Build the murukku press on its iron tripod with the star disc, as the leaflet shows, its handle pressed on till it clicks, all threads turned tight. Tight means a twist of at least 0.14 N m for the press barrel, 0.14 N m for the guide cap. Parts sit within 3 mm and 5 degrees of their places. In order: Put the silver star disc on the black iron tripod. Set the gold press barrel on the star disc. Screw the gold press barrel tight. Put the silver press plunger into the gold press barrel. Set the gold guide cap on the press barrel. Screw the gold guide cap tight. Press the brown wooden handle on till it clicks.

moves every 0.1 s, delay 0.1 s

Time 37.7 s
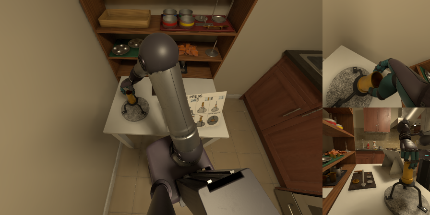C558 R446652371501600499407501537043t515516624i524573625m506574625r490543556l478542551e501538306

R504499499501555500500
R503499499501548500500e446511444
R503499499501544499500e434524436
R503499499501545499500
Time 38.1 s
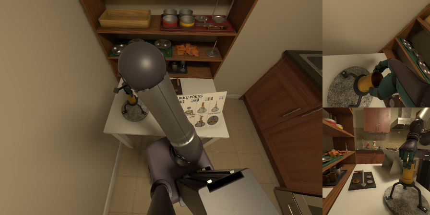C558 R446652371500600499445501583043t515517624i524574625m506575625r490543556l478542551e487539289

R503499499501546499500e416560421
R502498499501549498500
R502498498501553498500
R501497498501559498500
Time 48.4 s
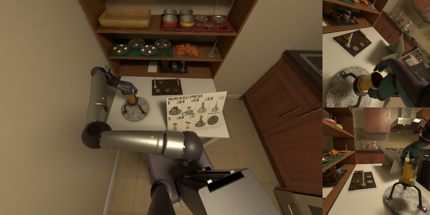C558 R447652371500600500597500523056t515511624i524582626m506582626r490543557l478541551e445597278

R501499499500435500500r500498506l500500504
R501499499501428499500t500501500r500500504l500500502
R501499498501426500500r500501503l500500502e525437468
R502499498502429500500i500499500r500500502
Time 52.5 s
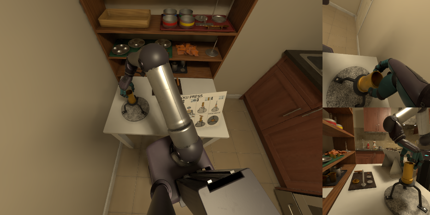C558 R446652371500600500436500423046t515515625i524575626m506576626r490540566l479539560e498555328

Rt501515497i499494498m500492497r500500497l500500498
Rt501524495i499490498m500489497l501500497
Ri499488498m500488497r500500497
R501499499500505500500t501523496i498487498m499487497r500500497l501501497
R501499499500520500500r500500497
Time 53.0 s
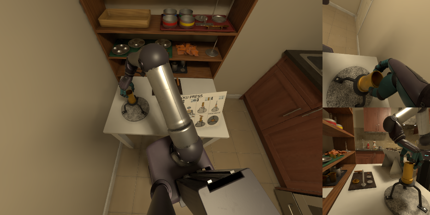C558 R446652371500600500436500423043t516517624i524575625m507575625r490540563l479539557e498555328

R501499500500537500500t501523495r500500497l500500498
R501499500500555500500m500488497r500500497l500500498
R501499500500567500500e512465464
R502499500500574501500r500501497l500501498
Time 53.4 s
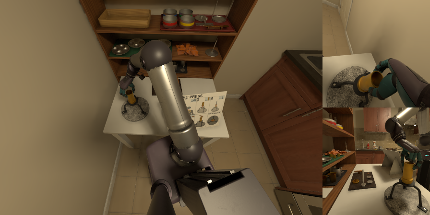C558 R446652371501600500416500446043t515517624i524574625m506574625r490540560l479540554e500550324

R502499500501576501500
R503499500501577500500
R503499499501574500500i499489498m500490497r499501499l500501499e487480450
R503499499501564500500
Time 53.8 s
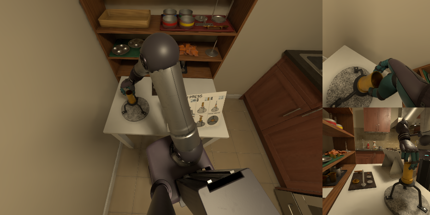C558 R446652371500600499403500523043t515516624i524573625m506574625r490541557l479541552e503540311

R503499499501554500500
R503500499501546500500t503524495m500488497r500501499
R502500499501543500500e440517441
R502500499501542499500e430529433
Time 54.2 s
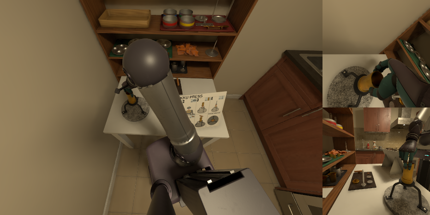C558 R446653371500600499436501577043t514517624i524575626m506575625r490542556l478541551e494538296

R502500499501542499500
R501499499501542499500
R501499499501547499500
R501498498501553499500
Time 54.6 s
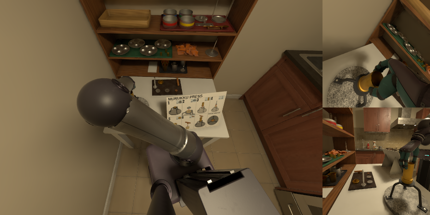C558 R447653371499600499476501597043t516517624i524575626m506575625r490542556l478541551e473548277

R500498498501559498500
R500498498500566498500
R500499498500572498500
R501499498500576498500e473572533
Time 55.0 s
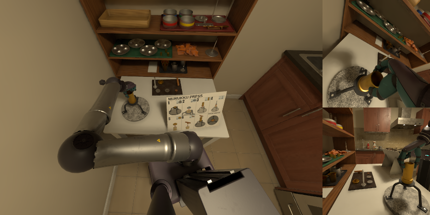C558 R447652371498600499535501594043t515517624i524575626m506575626r490542556l478541551e452577260

R501499498500575498500
R501499498500570498500
R502499498499557498500
R502498498499538498500
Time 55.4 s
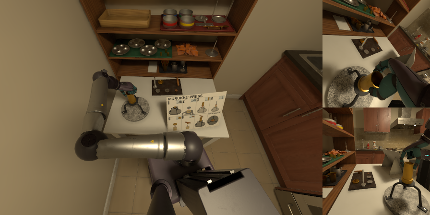C558 R446652371499600501591501541043t514517624i524575626m506575626r490542556l478541551e445595271

hold
R501498498
hold
hold
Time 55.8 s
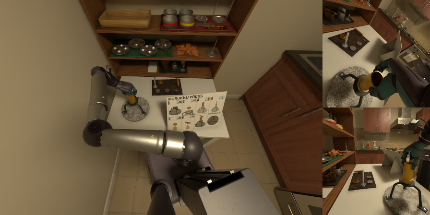C558 R447652371500600501599499510043t515517624i524575626m506575626r490542556l478541551e446598280

hold
R501499499500502500500t501514498i499492499m500492498
R501500499t500502500i500499500m500499500
R501500499500498500500t500498500i500502500m500502500
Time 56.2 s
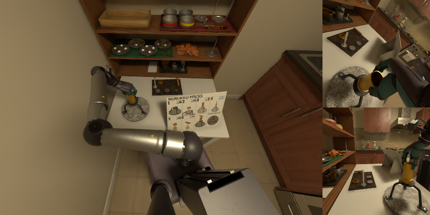C558 R447652371501600500600499508044t515516624i524575626m506576626r490542556l478541551e446598281

R501500499500489501500t500497500i500504500m500504500e499501488
R501500499500475501500t500493500i500508500m500508500r500499501l500499501
R501499499500460501500t500493500i499508499m500508499r500497503l500499504
R502499499500446500500t500496500i499504499m500504499r500499506l500499503e503484449
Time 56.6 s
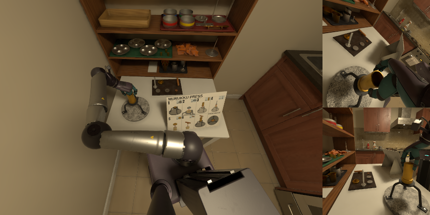C558 R447653371500600500597500523055t515512624i524582626m506582626r490542557l478541552e445597278

R502499499500435500500r500499505l501498504
R502499499501428499500t500501500m500499500l501498503e515458452
R502498499501426499500r500500502l501499503
R502498499502429499500r500500502
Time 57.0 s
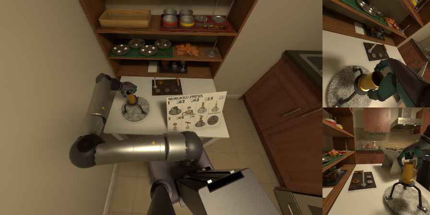C558 R446653371499600498561502579060t515509624i523584625m506584625r490540562l479539557e447590264

R503499499502433500500r500500502l500500502
R503500499502439500500r500500502
R503499498502446501500r500500502
R501497498502451501500e578424568
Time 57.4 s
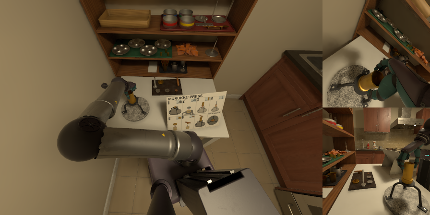C558 R447654371501600498495502600059t515510624i523584625m506584625r490540565l478538559e460563266

R500495498502455501500
R500494499502456501500e576459568
R500493500502456501500e568472561
R500493501501456502500e556485553
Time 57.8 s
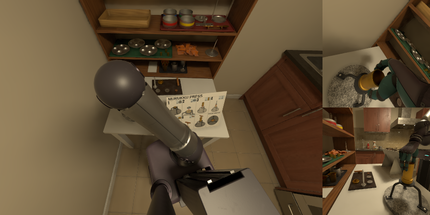C558 R447654370501600498449502586059t515510624i523584625m506584625r490540566l478538559e483542287

R500494501501451502500e544495548
R499495501500442502500e535504549
R500496501500433502500e524513550
R501497501500427502500e513521551
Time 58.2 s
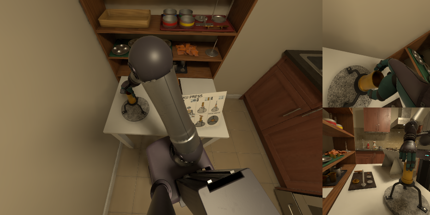C558 R446653371502600500412502547059t515510624i523584625m506584625r490540566l478538559e498538303

R502498500499425502500
R503498500499424501500
R504499500499427501500
R505499500499433500500e486538538
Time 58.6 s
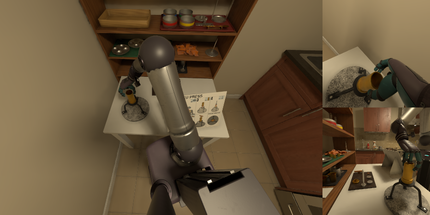C558 R445652371501600501405501469059t515510624i523584625m506584625r490540566l478538559e500545317

R505499500498448500500e486532528
R504499500498467500500
hold
hold
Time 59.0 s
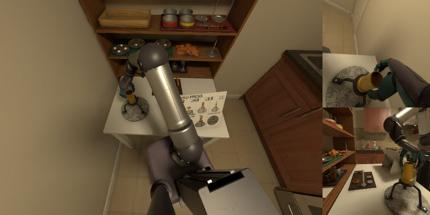C558 R446652370500600500434500425059t515510624i523584625m506584625r490540566l478538559e497555327

hold
hold
hold
Rt500505500i500494500m500495500
hold
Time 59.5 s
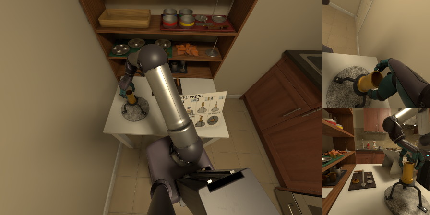C558 R446652371500600500436500423059t515510624i523584625m506584625r490540566l478538559e497556328

Rt500505500m500495500
Rt500504500i500495500m500495500
Rt500504500m500495500
Rt500499500i500499500m500495500
Rt500505499i500499500m500498499
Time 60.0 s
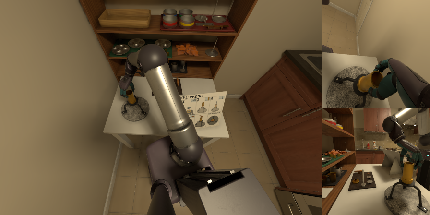C558 R446652371500600499436500423046t515515625i524576625m506576626r490540566l478538559e497556328

Rt501514498i499495499m500495498r500501498l501501498
Rt501523496i499490499m500491497r500500497
Rt502523495i499489498m500490497r500500497l501501497
R501499499501509500500t502523495i499488498m499488497r500500497
R501499499501525500500i499488498m499487497r500500497l500500498
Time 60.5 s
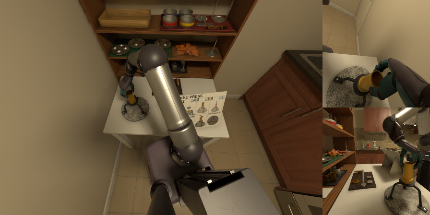C558 R446652371500600499436500423043t515518624i524576625m506576625r490540563l479540556e497556328

R501499499501544500500r500500497l500500498
R501499499500559500500m500488497r500500497l500500498e513468469
R501499499500569500500
R501499499500574500500t501524495m500489497r500501497l500501498
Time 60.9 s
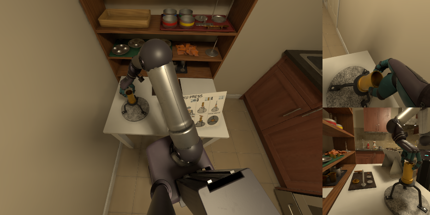C558 R446652371500600500409500459043t515517624i524575625m506575625r490540559l479540554e499550323

R502499499500577500500
R502499499500578500500e495475451
R502499499501572500500r500501499l500501499
R502499499501561500500
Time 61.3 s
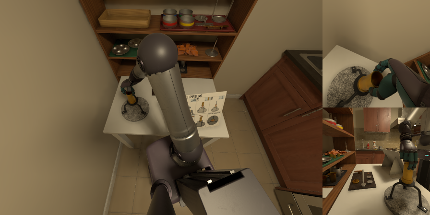C558 R446653371501600499408501538043t515517624i524574625m506574625r490541557l478541552e501540310

R502499498501551500500
R502500499501544500500t503524495r499501499
R502500499501542500500e437520439
R501500499501542499500e428534431
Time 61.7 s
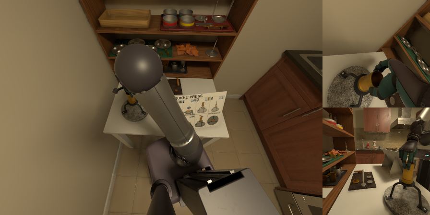C558 R446653371500600499443501582043t515518624i524575625m506575625r490542556l478542551e492538295

R501500499501542499500
R501499499501544499500
R501499499501549499500
R500498499501555498500
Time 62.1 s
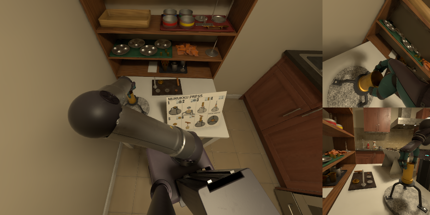C558 R447653371499600498485501599043t516517625i524575625m506575625r490542556l478542551e471550275

R500498499501562498500
R500498499501568498500
R500498499501573498500e466586513
R501499499501576498500
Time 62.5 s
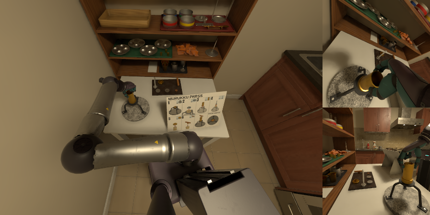C558 R447652372498600499548502587043t515517625i524575625m506575625r490542556l478542551e451579261

R501499498500574498500
R502499498500568498500
R502498498499552498500
R502498498499532498500
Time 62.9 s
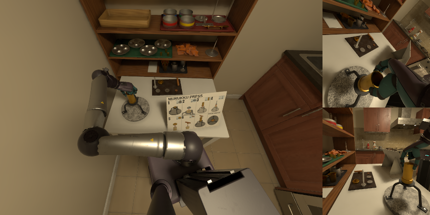C558 R447653371499600501596501529043t514517624i524575625m506575625r490542556l478542551e445596272

Re500507518
hold
hold
R501498499
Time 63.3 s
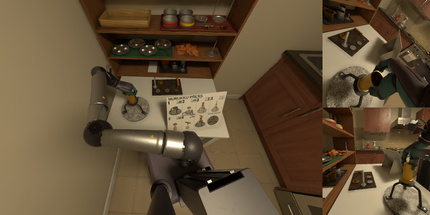C558 R447653371500600500600500510043t515517625i524575625m506575625r490542556l478542551e445599280

hold
Rt502523495m500489497
R501499499500501500500t501511498i499495499m500495499
R501499499500503500500t500499500i500501500m500501500
R501500499500500500500t500498500i500502500m500502500
R501500499500494500500t500496500i500504500m500504500
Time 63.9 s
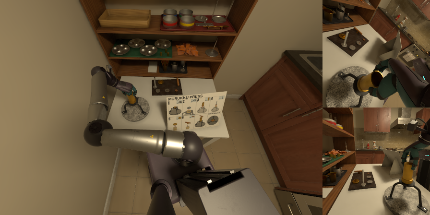C558 R447653371500600500600500509045t515517624i524576625m506576626r490542556l478542551e445599281

R501500499500481500500t500492500i500508500m500507500r500499502l500499502
R501499499500467500500t500494500i500506500r500499504l501497503
R501499499500451500500t500497500r501497505l501498505e501489453
R502499499500439500500m500501500r500499506
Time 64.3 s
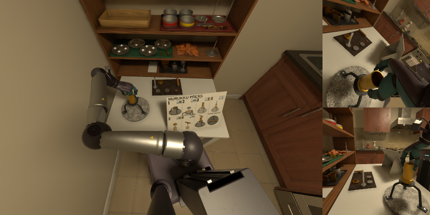C558 R446653371500600500597500524059t515510625i524583625m506583626r490541558l478540553e445598277

R502499499500431500500t500501500
R502499499501427500500r500501503l500500502
R502499499502428500500r500500502e529428479
R503499498502432500500r500500502l500500502
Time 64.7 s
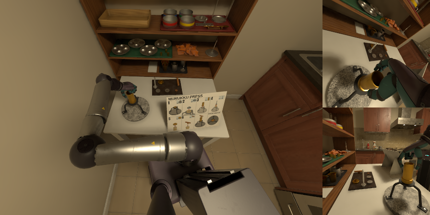C558 R446653371499600498560502580059t515510625i524584625m506584626r490540564l479539557e448588262

R503500498502437500500
R503499499502444500500
R502499499502450500500
R500497499502454501500e581430573
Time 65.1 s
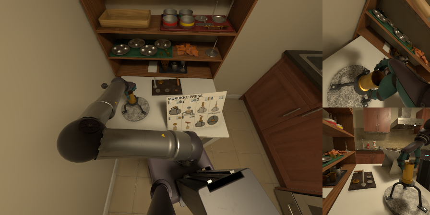C558 R447654371500600498495502600059t515510625i524584625m506584626r490540566l478539559e462559268

R499495499502456501500e581447572
R500493499502457502500e575464566
R500492500501458502500e565477558
R500493500501456502500e554488551
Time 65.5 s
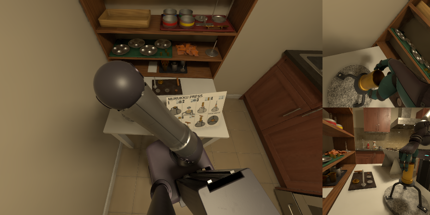C558 R447654371501600499449502586059t515510625i524584625m506584626r490540566l478539559e485541290

R500494501501448502500e542498548
R500496501500438502500
R500497501500430502500
R501498500499426502500
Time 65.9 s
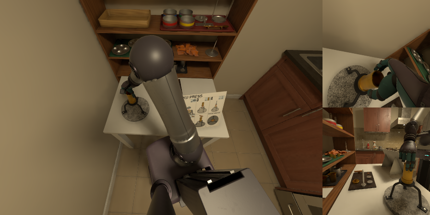C558 R446653371502600500413502549059t515510625i524584625m506584626r490540566l478539559e499539305

R502498500499425501500
R504499500499426501500e492535546
R505499500499431500500e487537540
R505500500498440500500e485535533
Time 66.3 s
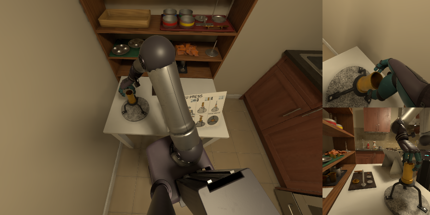C558 R445653371500600501407501463059t515510625i524584625m506584626r490540566l478539559e500549322

R504499500498458500500
hold
R503499500499490500500
hold
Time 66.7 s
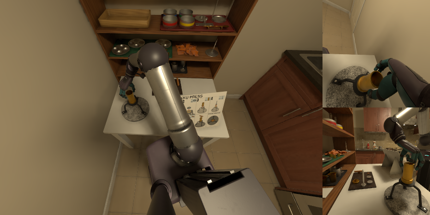C558 R446653371500600500431500427059t515510625i524584625m506584626r490540566l478539559e497555327

hold
hold
Rt500505500i500495500m500495500
hold
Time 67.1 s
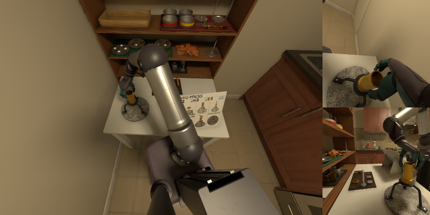C558 R446653371500600500434500425059t515510625i524584625m506584626r490540566l478539559e497555328

Ri500495500m500495500
Rt500504500i500495500m500494500
Rt500504500i500495500m500494500
Rt500504500i500495500m500498500
Rt500504499i499498500m500497499
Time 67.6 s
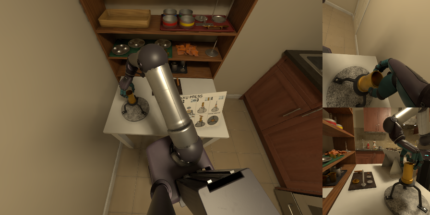C558 R446653371500600500433500425046t515516625i524576625m506576626r490540566l478539559e497555328

Rt501513498i499495499m500493498r500500498l501500498
Rt501522495i499490498m500489496r500500497
Rt501523495i499489498m500489496l501501497
R501499499500503500500t501524495i499488498m500487497r500500497
R501499499500516500500t501523495m500487497r500500497l501500498
R501499499501533500500r500500497l500500498
R501499499501552500500r500500497l500500498
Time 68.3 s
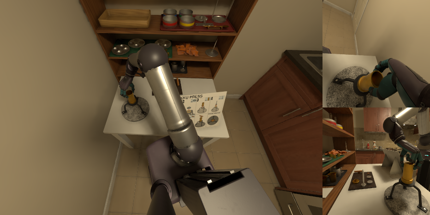C558 R446653371500600499431500428043t515517624i524575625m506575625r490540562l479540556e497555327

R501499499501564500500e512467464
R501499499500572500500t502524495r500501497l500501498
R501499499500575500500
R502499499500576500500
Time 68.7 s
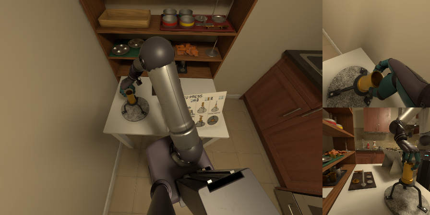C558 R446653371501600500402501480043t515517624i524574625m506574625r490540559l479540553e501545318

R502499499501575500500t503524495m499489497r500501499l500501499e489479451
R503499499501566500500
R502499498501556500500
R502500498501548500500t503524495r499501499l500500499
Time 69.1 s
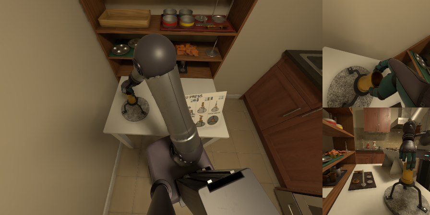C558 R446653371501600499417501556043t515517624i524574625m506574625r490542557l478542552e499538304

R502500498501544500500e439517439
R501500499501543500500e429531431
R501500499501543499500
R501499499501543499500
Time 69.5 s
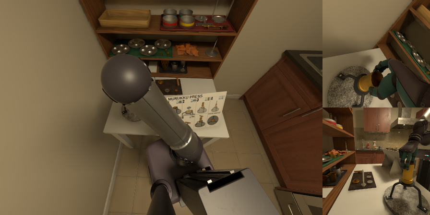C558 R447653371500600498455501589042t516518624i524575625m506575625r490542556l478542551e484541287

R501499499501547498500
R500498499501553499500
R500498499501559498500
R500498499501566498500
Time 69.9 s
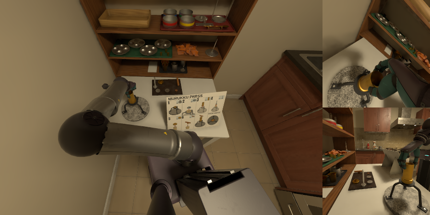C558 R447653372499600498503502600042t517517625i524575625m506575625r490542556l478542551e460563266

R500498499501572498500
R501499499501576498500
R502499498500575498500e484549550
R502499498500569498500
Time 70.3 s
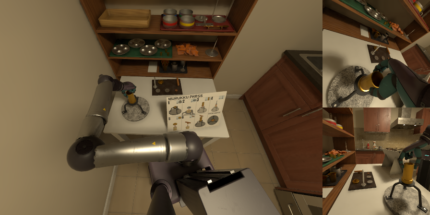C558 R446653372498600500568502573042t511518624i525574625m506576626r490542556l478542551e447590263

R503498497499558498500t511523495i497489498m500486496
R502498498499538498500t516523496
Rt520522496
R500498500499509499500t520523495i497488497
